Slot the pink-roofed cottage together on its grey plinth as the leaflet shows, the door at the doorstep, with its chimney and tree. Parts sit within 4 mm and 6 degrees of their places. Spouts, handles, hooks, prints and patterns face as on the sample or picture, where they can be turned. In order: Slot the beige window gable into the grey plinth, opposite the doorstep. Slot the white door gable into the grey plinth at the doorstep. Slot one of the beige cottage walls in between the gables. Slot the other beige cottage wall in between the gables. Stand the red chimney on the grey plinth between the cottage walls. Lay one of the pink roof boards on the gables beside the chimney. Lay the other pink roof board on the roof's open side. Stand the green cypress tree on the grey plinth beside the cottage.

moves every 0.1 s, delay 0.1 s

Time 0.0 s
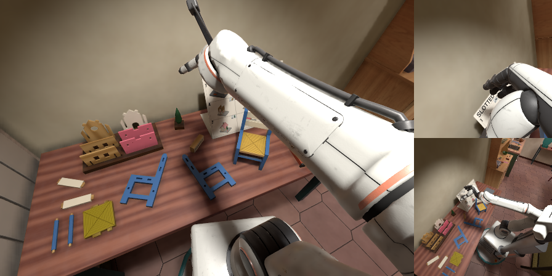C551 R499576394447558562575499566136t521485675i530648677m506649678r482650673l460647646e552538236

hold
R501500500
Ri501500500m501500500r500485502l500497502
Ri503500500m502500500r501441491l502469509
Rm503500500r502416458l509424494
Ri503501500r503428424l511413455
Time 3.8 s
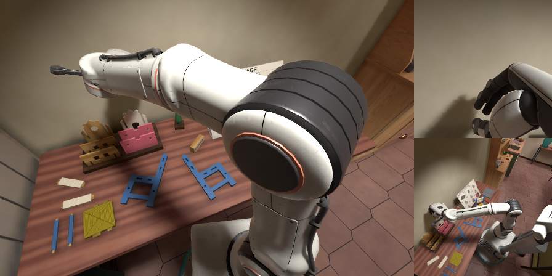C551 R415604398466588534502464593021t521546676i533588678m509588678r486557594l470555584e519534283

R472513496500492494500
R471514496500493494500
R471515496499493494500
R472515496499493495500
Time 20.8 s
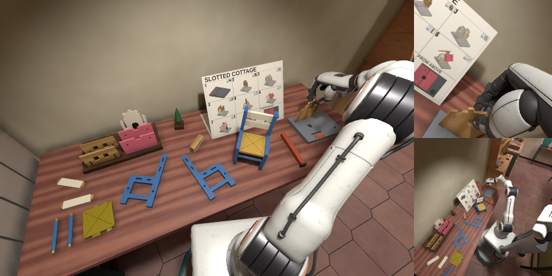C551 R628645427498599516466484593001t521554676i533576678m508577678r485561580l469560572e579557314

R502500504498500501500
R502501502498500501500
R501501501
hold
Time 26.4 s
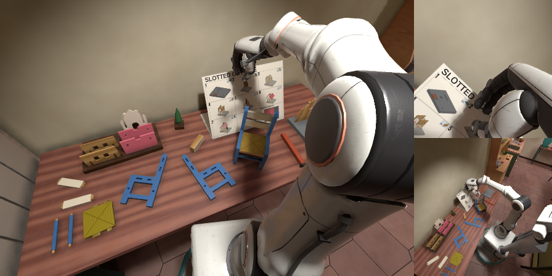C551 R527607422502596527458476588022t521545676i534588678m509589678r486557594l470556585e538531276

R448505491
R448506491498500502500
R448506491498500502500
R448507491498500502500
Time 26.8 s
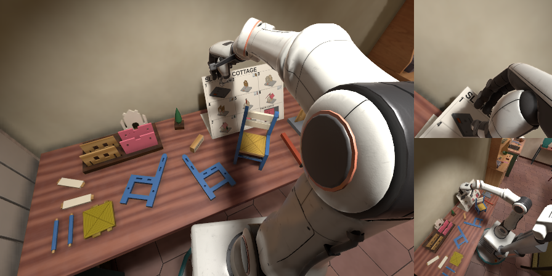C551 R505610418500597524459478588022t521545676i534588678m509589678r486557594l470556585e536531275

R448508491498499502500
R448508492498499502500
R448509492498500502500
R448510492498500502500
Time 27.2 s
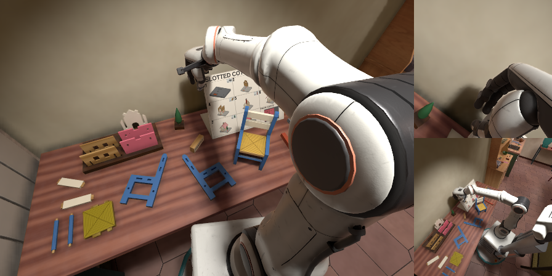C551 R482614414499598521459481589022t521545676i534588678m509589678r486557594l470556585e534532278

R448509493
R448510493499499502500
R448511493498499502500
R448511493
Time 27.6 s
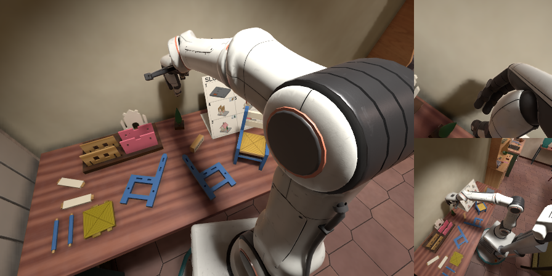C551 R462618411498598519458482589022t521545676i534588678m509589678r486557594l470556585e528533285

R448511494499500502500
R450511494499500502500
R450511495499500502500
R449511495499500502500
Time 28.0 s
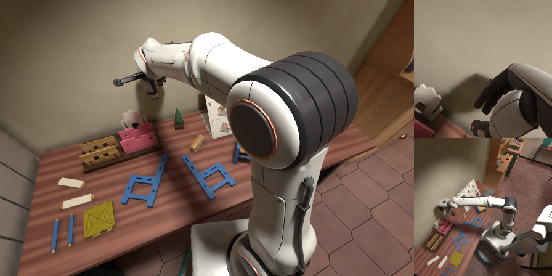C551 R436624408496599516459484590022t521545676i534588678m509589678r486557594l470556585e519536292

R451511496499499502500
R455511496499499502500
R464508497
R474505497499500501500
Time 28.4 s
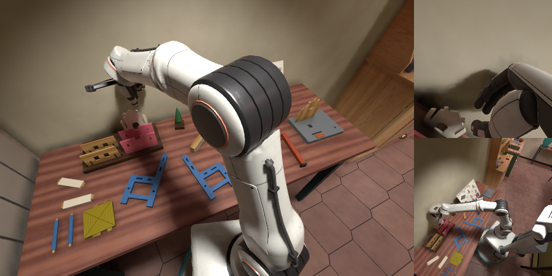C551 R416630407495599513458486590022t521545676i534588678m509589678r486557594l470556585e508542299

R486501498
R496500499
hold
hold
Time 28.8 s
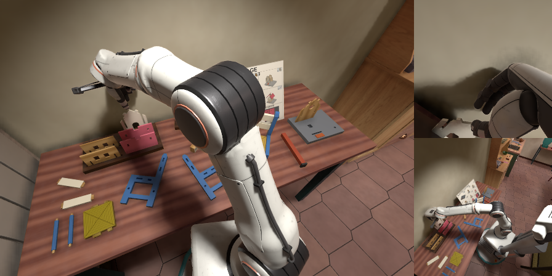C551 R412630406495599513458486590022t521545676i534588678m509589678r486557594l470556585e505543300

hold
hold
hold
R504498499
hold
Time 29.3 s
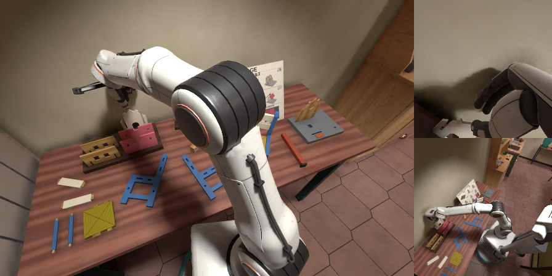C551 R413630406495599513458486590022t521545676i534588678m509589678r486557594l470556585e506543300

hold
hold
R502507500500501501500
R503516500500502501500
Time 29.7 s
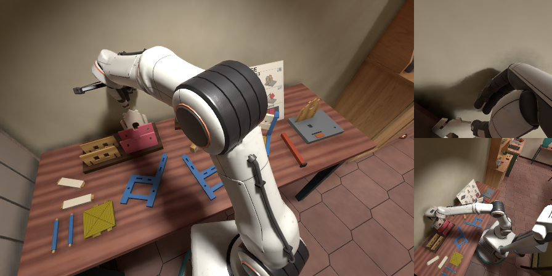C551 R413633406494599513459486590022t521545676i534588678m509589678r486557594l470556585e506543300

R503522500
R502522500500501500500
R501522499
R501521499
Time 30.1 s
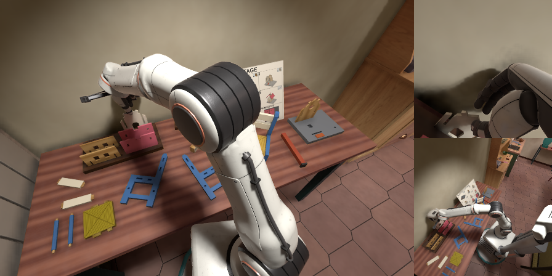C551 R413642407494599512461486591022t521545676i534588678m509589678r486557594l470556585e504545302

R501518499
R501514499
R501507499
hold
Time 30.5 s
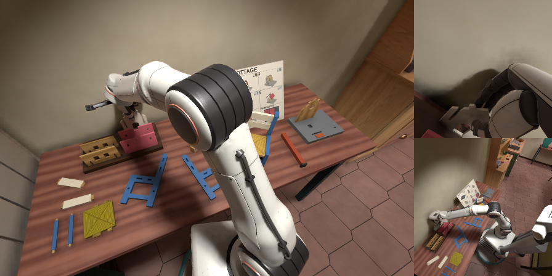C551 R413648406494599512460486591022t521545676i534588678m509589678r486557594l470556585e502546304

hold
Rt500502500i500498500m500497500
Rt500504500i500496500m500494500
Ri500496500
Rt500504500i500495500m500494499
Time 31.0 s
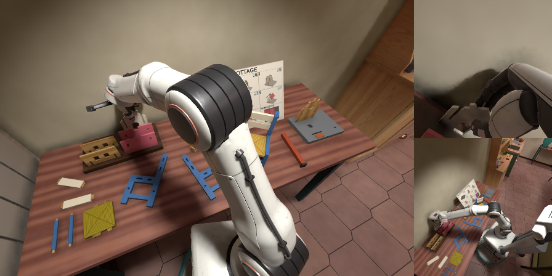C551 R413648406494599513460486591016t521548676i534585678m509585678r486557594l470556585e502546304

Rt500504500i500495500m500494499
Ri500495500m500495500
Rt500504500i500495500m500496500
Rt500504500i500495500m500496500
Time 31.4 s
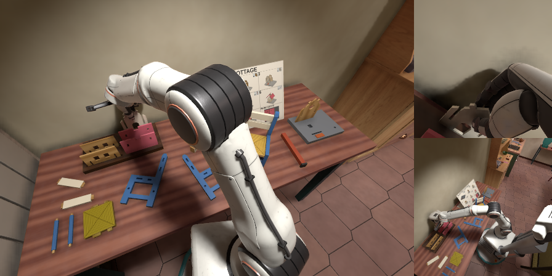C551 R413648406494599513460486591006t521552676i534579678m509578678r486557594l470556585e502546304

Rt500499500i500495500m500499500
Rt500503499i499499499m500498499r500500499
Rt501510497i499497498m499496498r500500496l500500497
Rt502517495i498495498m499494497l501500496
